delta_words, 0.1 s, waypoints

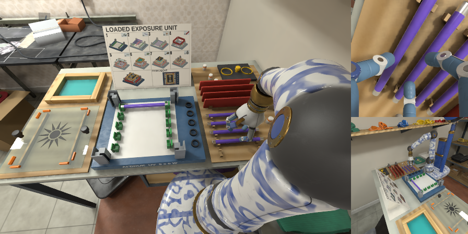R 253 518 318, -3 100 0, -8 0 100, 47, tips 0 -31 147, 27 16 147, -27 16 146. Base. Head -5 53. Camera 581, 0 80 60, 100 0 0

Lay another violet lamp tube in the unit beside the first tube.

R right 3 tipright 1 open 1t500500500i500500500m500500500 B500499500 E499500
